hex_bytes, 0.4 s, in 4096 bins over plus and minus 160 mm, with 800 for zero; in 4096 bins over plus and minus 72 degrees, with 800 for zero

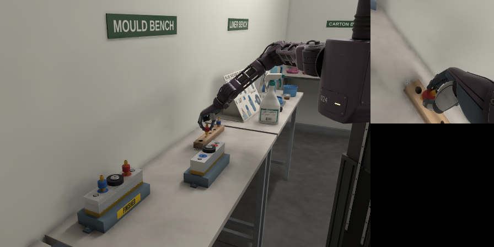R 103 467 1335, 0 100 1, -98 0 20, 19, tips 13 23 104, 20 54 105, 5 54 105, -8 34 48, -18 34 44. Base. Camera 559, 0 32 95, 100 0 0

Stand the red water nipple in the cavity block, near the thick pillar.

9C87907577FD80063DF398008008008008008008008008007F480B7F57FC80E7F0800800800
